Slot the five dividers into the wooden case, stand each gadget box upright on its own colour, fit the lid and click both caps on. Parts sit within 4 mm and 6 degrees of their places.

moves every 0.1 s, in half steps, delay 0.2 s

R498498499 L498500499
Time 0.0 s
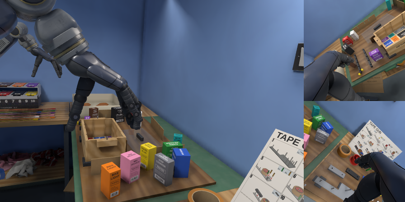C512 R476536347500600500590500544096t515488623i521606624m504606625r487607622l472604602e407530292 L366536510500600500410500456096t515512623i521394624m504394625r487393622l472396602e282533511

hold
Li501500500r500511501l500502501
Li502500500m501500500r500542494l502524507
Li502500500m502500500r502563467l506554496
Lr503549448l507560468
Lr502521458l505537455
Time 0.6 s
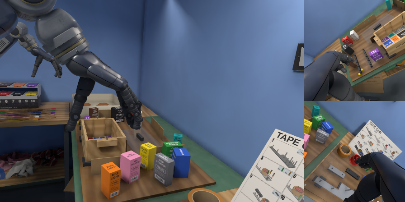C512 R476536347500600500590500544096t515488623i521606624m504606625r487607622l472604602e407530292 L366537510500600500410499456096t515512623i523395624m505394625r489451601l476440605e282533511

Ll501510466
hold
Lr500500498l500498495
Lr500500498l500499497
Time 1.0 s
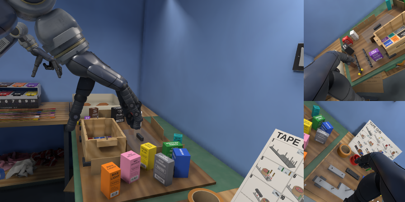C512 R476536347500600500590500544096t515488623i521606624m504606625r487607622l472604602e407530292 L366537510500600500410499456096t515512623i523394624m506394625r490460570l478462562e282533511

Ri501500500r500489501l500498501 Lr500500498l501500498
Ri502500500m501500500r500458494l502476507 Lr500500498
Rm502500500r502437467l506446496
Rm502500500r503451448l507440468
Ri501500500r502479458l505463455 Lr500499499
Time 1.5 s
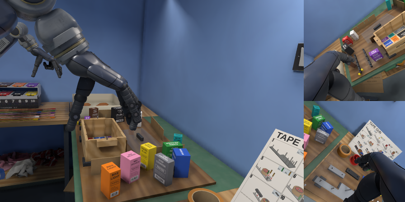C512 R476536347500600500590500544096t515488623i523605624m505606625r487575619l473587608e407530292 L366537510500600500410499456096t515512623i523394624m506394625r490461568l479461560e282533511

Rl501490466
Rl500501485
Rr500500498l501500496
R498496499r500500498l501500498 L498494499
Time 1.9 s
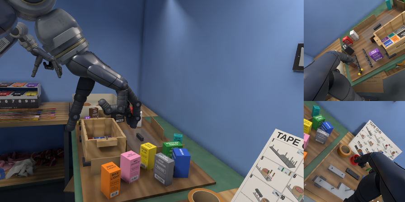C512 R476536347500600500590500544096t515488623i524605624m506606625r490539570l478538564e407530292 L366537510500600500410499456096t515512623i523394624m506394625r490460567l479461560e282533511

R498484499r500500498e500486500 L498482499e500484500
R497468501r500500498e500468500 L497468501e500468500
R496456500l500501499e502458501 L496458500e502460501
R497450498e503456502 L497452498e503456502
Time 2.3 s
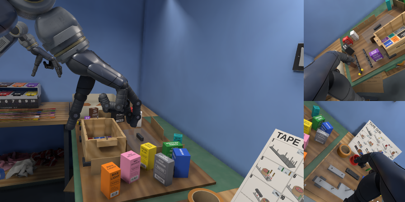C512 R477533347500600500590500544096t515488623i524605624m506606625r490539568l479538561e407526292 L366534510500600500410500456096t515512623i523394624m506394625r490460567l479461560e282529511

R498450499r500501499e503454502 L498450499e503454502
R498456499e502456501 L498454499e502456501
R498458499r500501499e502458501 L498456499e502458501
R498460499e502460501 L498460499e500460500
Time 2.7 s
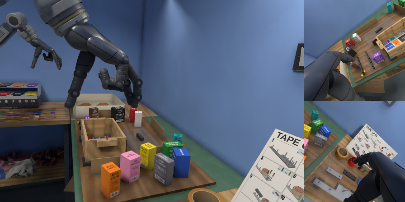C512 R476523347500600500590500544096t515488623i524605624m506606625r490540567l479539560e407516292 L365523510500600500410499456096t515512623i523394624m506394625r490460567l479461560e282519511

R497458501e502460501 L498460499e500460500
R497458501e502460501 L497460501e500460500
R498460499e500462500 L497460501e502462501
R497468498e498468499 L498468499e500468500
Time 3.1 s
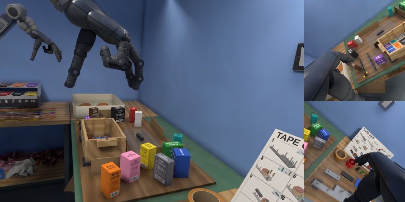C512 R476512347500600500590500544096t515488623i524605624m506606625r490540566l479539560e407507293 L366513510500600500410499456096t515512623i523394624m506394625r490460567l479461560e282510511

R497482498e497478498 L498482499e497478498
hold
R498498499
hold
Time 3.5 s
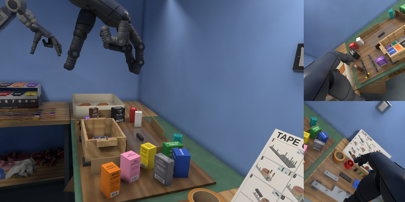C512 R476508347500600500590500544096t515488623i524605624m506606625r490540566l479539560e406502292 L366509510500600500410500456096t515512623i523394624m506394625r490460567l479461560e282505511

hold
L497498498
B502501500
B508503499
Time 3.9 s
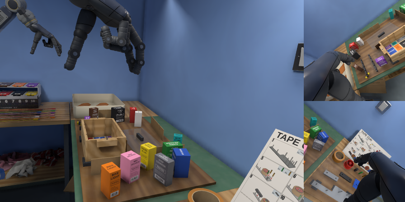C512 R476508347500600500590500544096t515488623i524605624m506606625r490540566l479539560e407502292 L366509510500600500410499456096t515512623i523394624m506394625r490460567l479461560e282505511

B517507498
B526510497
B533513496
B540516495
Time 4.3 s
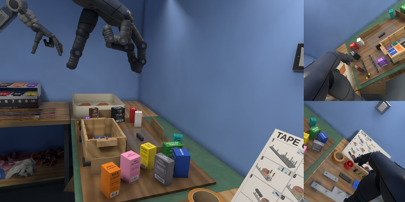C512 R479508349500600500590500543096t515488623i524605624m506606625r490540566l479539560e411502297 L369508513500600500410500457096t515512623i523394624m506394625r490460567l479461560e287505517

B546518495
B550519494
B553520494
B554521494
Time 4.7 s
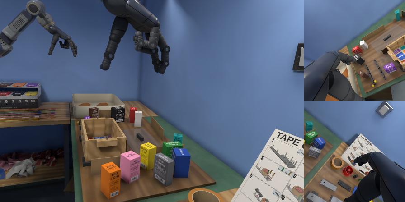C512 R493508362500600500591500542096t515488623i524605624m506606625r490540566l479539560e424502311 L385509528500600500409500458096t515512623i523394624m506394625r490460567l479461560e304505533

B554522494
B553521494
B551520494
B546518494
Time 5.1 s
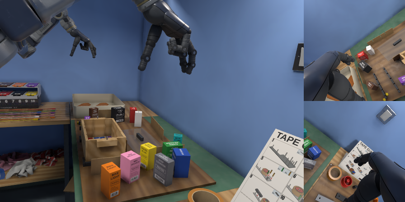C512 R512508380500600500592501540096t515488623i524605624m506606625r490540566l479539560e440502328 L408509548499600500408499460096t515512623i523394624m506394625r490460567l479461560e325505552

B541516495
B534513496
B527511497
B519508498
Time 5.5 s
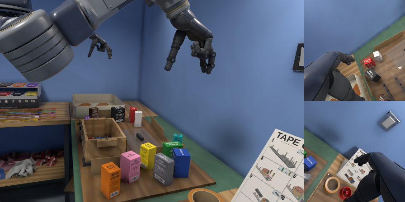C512 R525508391500600499592501539096t515488623i524605624m506606625r490540566l479539560e453502341 L423509560499600500408499461096t515512623i523394624m506394625r490460567l479461560e340505567

B510504499
hold
hold
hold
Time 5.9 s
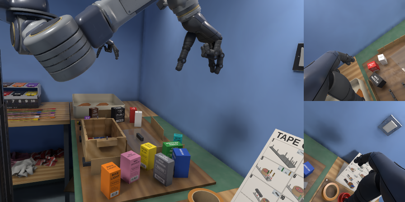C512 R530508396500600499592501538096t515488623i524605624m506606625r490540566l479539560e456502345 L429509566499600500408499462096t515512623i523394624m506394625r490460567l479461560e345505571

hold
hold
hold
hold
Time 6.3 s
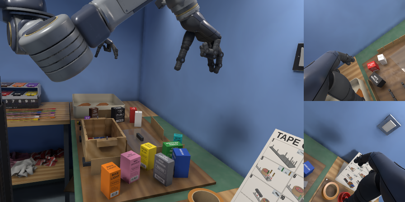C512 R529508394500600500592500538096t515488623i524605624m506606625r490540566l479539560e457502345 L429508564500600500408500462096t515512623i523394624m506394625r490460567l479461560e345505571

hold
hold
hold
R497500527t500505501i500492501m500495500 L521498497500506500500t500493501i500511501m500508500
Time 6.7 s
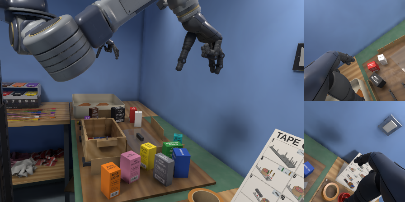C512 R530508395500600500592500538096t515488623i524605624m506606625r490540566l479539560e457502345 L429509565500600500408499462096t515512623i523394624m506394625r490460567l479461560e345505571

R496502554500502500500 L548500495500512500500t500488501i500515501m500512500
R495512579t500505501m500495500 L574508492500516500500t500488501i501513500m500512500
R492520595500504500500t500504500m500495500e535496531 L591514491500520500500t500488500i501511500m500512500
R491524601t500509502i500496501r500500499l500500499e539494539 L596518490501524498500t500487500i500512500m500512500
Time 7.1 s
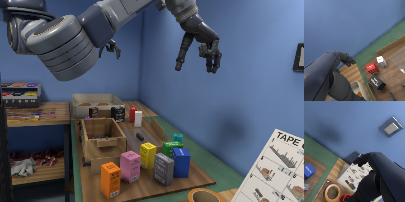C512 R529509405500600500593500537091t515493624i524597625m506601625r490540566l479539560e461502348 L439509563499600500405499469079t515501624i523409625m506405625r490460567l479461560e354504573

R489524600500502500500t500502500i500499500l500500499e542496546 L595520489501524498500t500488500i500512500m500512500
R489526600501504498500i500501500l500500501e542500550 L594522486501524498500t500488500i500512500m500512500
R490526598501504498500l500500501e541500554 L596522487501522498500t500489500i500512500m500512500
R491532593e539500558 L596522487499522497500t500490500i500512500m500512500
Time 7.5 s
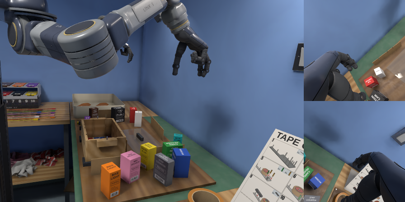C512 R527515428500600500594500535084t515497625i524596626m506598625r490540566l479539559e470501358 L461514561499600500401499487049t515486624i524424625m506420625r490460567l479461560e371504575

R492540587500502500500e535506557 L593526488499522497500t500491500m500512500
R493556571e523520543 L585538490501520498500t500490500i500506500m500505500
R494570551501502498500e511532528 L572550491501518498500t500491500m500505500
R495578527 L549564493501514498500t500496500m500504500
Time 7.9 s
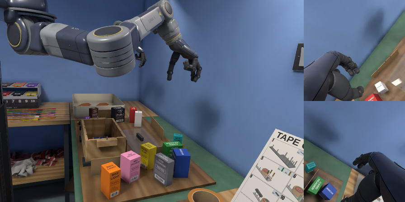C512 R526525448500600499594500533086t515496624i524597626m506598625r490540566l478539560e477503369 L482521559499600500400499504023t515474625i524436626m506434625r490460567l479461560e388505573

R495582511 L527576495501508498500t500498499i500503499m500503499
R496584502 L509582496t501488496i499507498m500506497r500500497l500499498e496548491
R497582498 L501582498t500499500i500499500m501500500r500500499l500499500e488544493
R497582498e486540496 L497582501i500497501e486544491
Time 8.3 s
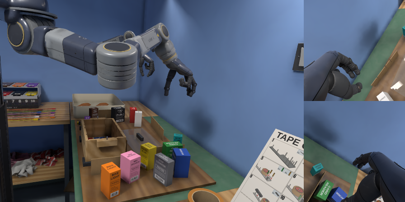C512 R526541452500600500595500533086t515496624i524597626m506598625r490540566l478539560e476513371 L490535558499600500401499511014t515469624i524439625m506438625r490460566l479461560e392513570

R498584499e485540498 L498582499r500500501l500500501e489544488
R499584497e483542501 L498582499e490544486
R498584499e482542503 L497582501e491542485
R498584499e482540505 L498580499e492540483
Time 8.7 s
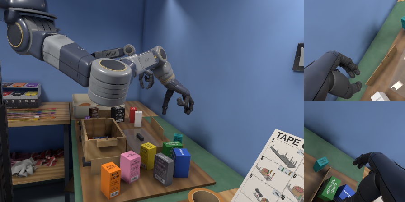C512 R526560452500600500594500533086t515496624i524597626m506598625r490540566l478539560e472523370 L490554558500600500401500511014t515468624i524438625m507438625r490460566l479461560e389523568

R498580499e484538506 L498578499e494538484
R498568499e487532506 L498566499e495532485
R498550499 L498548499e499522487
R498526496 L498526499
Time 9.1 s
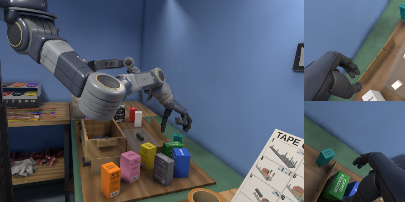C512 R526580452500600500594500533086t515496624i524597626m506598625r490540566l478539560e468531371 L490573558500600500401500511015t515468624i524438626m507438625r490460566l479461560e387531565

L497506498
R498498499
hold
hold
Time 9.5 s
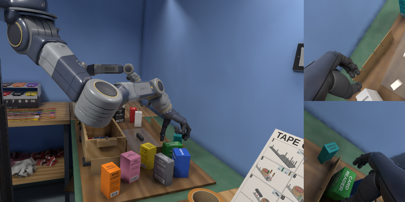C512 R526584452501600500595500533086t515496624i524597626m506598625r490540566l478539560e467532371 L490577558500600500401500511015t515468624i524438626m507438625r490460566l479461560e387532564

hold
hold
R497496498 L498496499
hold
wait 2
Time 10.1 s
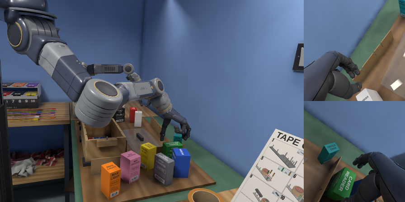C512 R526583452501600500595500533086t515496624i524597626m506598625r490540566l478539560e467532371 L490576558500600500401500511015t515468624i524438626m507438625r490460566l479461560e387532564

R497520501
R499538502501502503500
R497542501
R498536499500500500500
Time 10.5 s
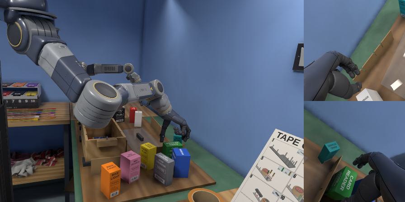C512 R526589452499600500595501532086t515496624i524597626m506598625r490540566l478539560e466534372 L490576558500600500401500511015t515468624i524438626m507438625r490460566l479461560e387532564

R498520499
L497498498
hold
hold
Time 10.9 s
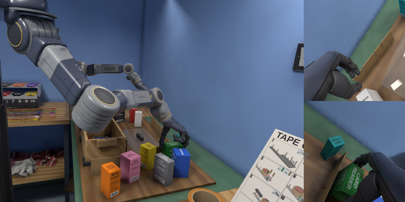C512 R526593452499600500595501532086t515496624i524597626m506598625r490540566l478539560e465536372 L490576558500600500401500511015t515468624i524438626m507438625r490460566l479461560e387532564

Rt500505500i500497500m500496500
Ri500496500m500495500
Rt500505500i500496500m500495500
Rt500505500i500496500m500495500
Rt500505500i500496500m500495500
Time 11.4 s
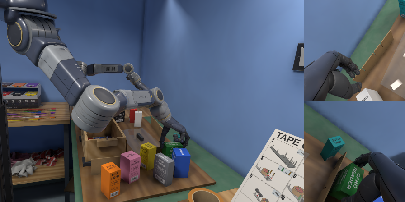C512 R526593452499600500595501532077t515501624i524593626m506593625r490540566l478539560e465536372 L490576558500600500401500511015t515468624i524438626m507438625r490460566l479461560e387532564

Rt500505500i500496500m500495500
Rt499500500i500496500m500501500
Rt500504500i500499500m500499500l500500499
Rt500509500i500498500m500496499r500500498l500500498
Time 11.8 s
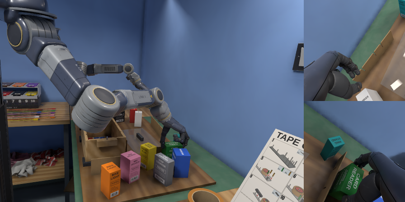C512 R526593452499600500595501532071t515504624i524590625m506590625r490540566l478539560e465536372 L490576558500600500401500511015t515468624i524438626m507438625r490460566l479461560e387532564

Rt501514500i500496500m500494499r500500497l501500497
R498494499t501512500r500500497
R498474499t500513500i499494500m500493500r500500497l501501497
R498448499r500500497e516474494
R498420499r500500497l500500498e521462492
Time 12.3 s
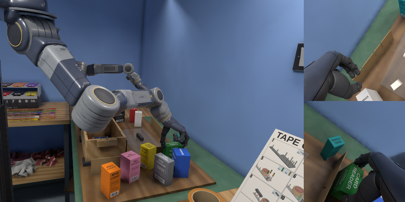C512 R526592452499600500595501532069t515506624i524590625m506590625r490540563l479539557e465536372 L490576558500600500401500511015t515468624i524438626m507438625r490460566l479461560e387532564

R497402498r500500497l500500498e523456493
R494398494e521454492
R488402485r500501498l500501498e516456486
R473416464
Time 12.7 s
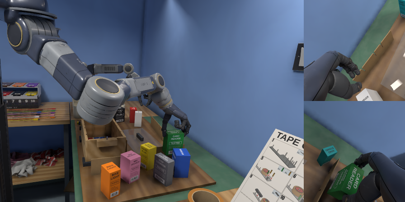C512 R525571452500600500595500532069t515506624i523590625m506590625r490540559l479540553e470527370 L490576558500600500401500511015t515468624i524438626m507438625r490460566l479461560e387532564

R458434443
R448462425r500501499l500501499
R444486417e440504431
R440504415e424510429
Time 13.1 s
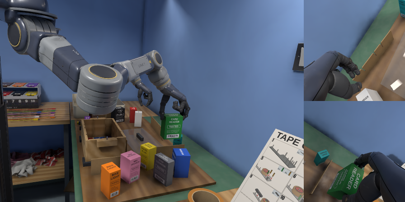C512 R517557440500600500595500532069t515506624i523590625m506590625r490541557l478541552e464523359 L490576558500600500401500511015t515468624i524438626m507438625r490460566l479461560e387532564

R440510415r499501499l500500499e413514436
R442514416500500500500e403514441
R443516419e394512447
R445528425e390516461
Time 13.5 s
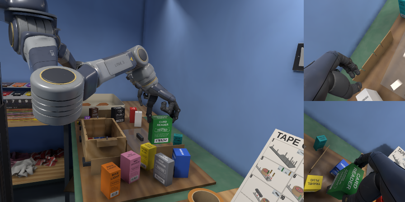C512 R505558421500600500595500532069t515506624i523590625m506590625r490542556l478542551e444525344 L490576558500600500401500511015t515468624i524438626m507438625r490460566l479461560e387532564

R453544435e393518475
R466562453e414522490
R480574471e437526503
R491582487e461526509
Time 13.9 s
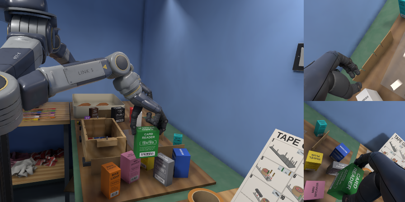C512 R495568407500600500595500532069t515506624i523590625m506590625r490542556l478542551e421530338 L490576558500600500401500511015t515468624i524438626m507438625r490460566l479461560e387532564

R498580496e487504501
R498566499e507486493
R497548498e513484491
R496524500e509492496
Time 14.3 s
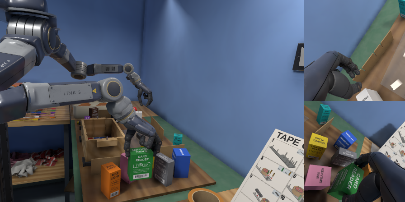C512 R494584405500600500595500532069t515506624i523590625m506590625r490542556l478542551e416531338 L490576558500600500401500511015t515468624i524438626m507438625r490460566l479461560e387532564

hold
R497498501
hold
R500500500
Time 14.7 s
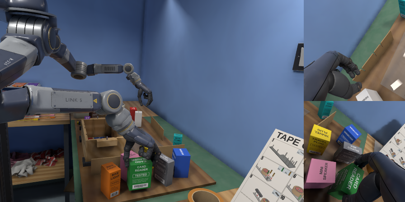C512 R494589405500600500595500532069t515506624i523590625m506590625r490542556l478542551e417530337 L490576558500600500401500511015t515468624i524438626m507438625r490460566l479461560e387532564

R500506500497498501500e513496499
R499514502e518490497
R499514502e517488496
R500510500e514490497
R498506499
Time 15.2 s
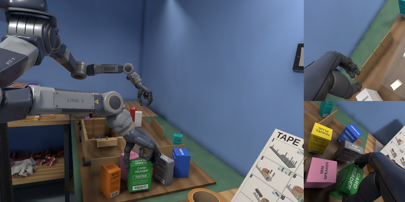C512 R494591406499600499594501533069t515506624i523590625m506590625r490542556l478542551e419528337 L490576558500600500401500511015t515468624i524438626m507438625r490460566l479461560e387532564

hold
hold
hold
Rt501506500i500497500m500496500e509490496
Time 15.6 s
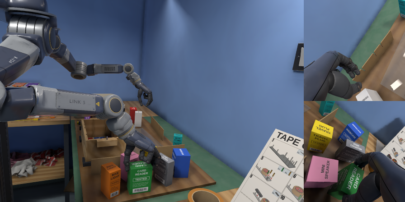C512 R494593405499600499594501533069t515506624i523590625m506590625r490542556l478542551e420528337 L490576558500600500401500511015t515468624i524438626m507438625r490460566l479461560e387532564

R498496499t500501500i500499500m500499500
R498494499t500498500i500502500m500502500e515484495
R497492501t500498500i500503500m500503500e518478495
R497474501t500497500i500504500m500504500e514474492
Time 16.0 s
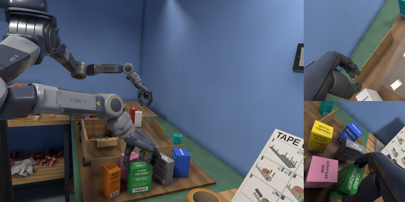C512 R494592405500600499594501533073t515503624i523591625m506591625r490542556l478542551e422525336 L490576558500600500401500511015t515468624i524438626m507438625r490460566l479461560e387533564

R497454501t500495500i500504500m500504500r500499502l500499501e511470490
R497446501r501497503l501497503e511468490
R498450499i500501500r500499506l501498505e510470492
R498472499r500499504e508482495
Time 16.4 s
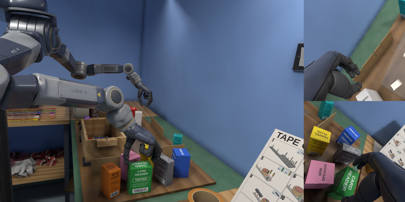C512 R494584406500600499594501533081t515499624i523595625m506595625r490541558l478540552e424519334 L490576558500600500401500511015t515468624i524438626m507438625r490460566l479461560e387532564

Rr500500503e506494499
R497498501r500500502l500500502
Rr500500502
R496498502t500505500i500495500m500496500r500500504l501500503
R489494524t500513500i500487500m500488500r500500503
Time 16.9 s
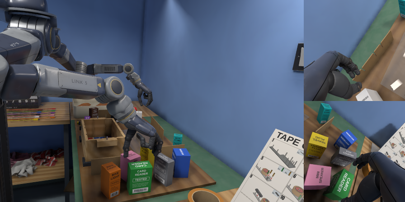C512 R494580406500600499594501533082t515498624i523595625m506595625r490540563l478539557e425516333 L490576558500600500401500511015t515468624i524438626m507438625r490460566l479461560e387532564

R480488551500498500500i500487500m500488500
R471490579t500512500i500488500m500488500
R465494596501498498500t500511500i500488500m500488500
R461498603t500510500i500488500m500488500
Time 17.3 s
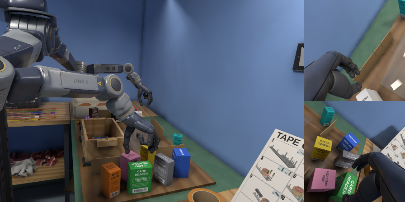C512 R490579416499600499594501534055t515511624i523581625m506582626r490540566l479539559e431522337 L490576558500600500401500511015t515468624i524438626m507438625r490460566l479461560e387532564

R461500603499498497500t500509500i500488500m500488500
R461500603500498496500t500509500i500488500m500488500
R461500603t500510500i500495500m500492500e569556593
R462500601501498498500t500510500i500495500m500494500
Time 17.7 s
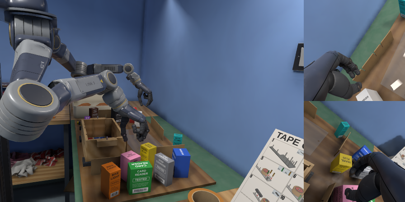C512 R483578437501600499594499535031t515522624i524567625m506568626r490540566l479539559e445538352 L490576558500600500401500511015t515468624i524438626m507438625r490460566l479461560e387532564

R464500602501498498500t500502499m500498499
R461500603501498498500t500505498i500494499m500495498r500500498l500500499
R461502603501498498500t500501500i500499500m500499500r500500499l500500501e535528617
R459502602502498497500t500505499i500499499m500498499l500500499e531516616
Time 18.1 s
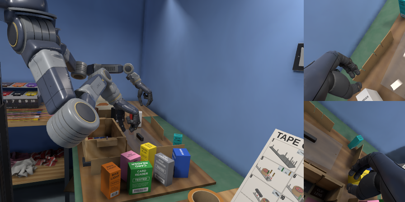C512 R474578462503600500593498536014t515531624i524560625m506560625r490540566l479539559e456548377 L490576558500600500401500511015t515468624i524438626m507438625r490460566l479461560e387532564

R459500602t501507499i499498499m500497499r500500497l500500498e522508615
R459500602501498498500t500498500i500500501m500501500r500500501l500500501e516500614
R461500603502496497500t500500501i500499500m500500501r500500501l500500501e509492612
R461500603t499497501i501502500m500502501r500500502e503486608
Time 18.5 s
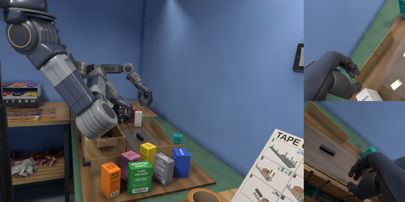C512 R467579483504600500593496536006t516537623i523558624m506557624r490540564l479539558e462550403 L490576558500600500401500511015t515468624i524438626m507438625r490460566l479461560e387532564

R459500602t500502500i500499499m500499500e496480604
R460502600504498498500t500499501i500502501m500501501e490476598
R465506594504496498500e483476586
R473516568m500501500e480486561
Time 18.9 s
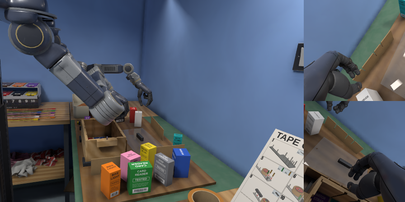C512 R458580509506600501593494537009t515535624i524559625m506559625r490540566l478539559e461546427 L490576558500600500401500511015t515468624i524438626m507438625r490460566l479461560e387532564

R482524540e485494535
R492516516
hold
hold
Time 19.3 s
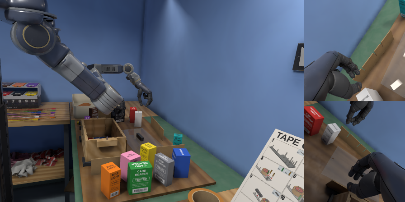C512 R454583520506600502592494538011t515533625i524560626m506560625r490540566l478539559e457544437 L490576558500600500401500511015t515468624i524438626m507438625r490460566l479461560e387532564

R498500496501500498500
hold
hold
hold
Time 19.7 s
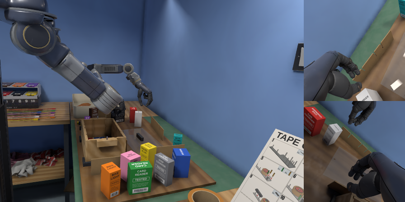C512 R454584520507600503592493538011t515533625i524560626m506560625r490540566l478539559e457544436 L490576558500600500401500511015t515468624i524438626m507438625r490460566l479461560e387532564

R499498497
hold
R500498496
hold
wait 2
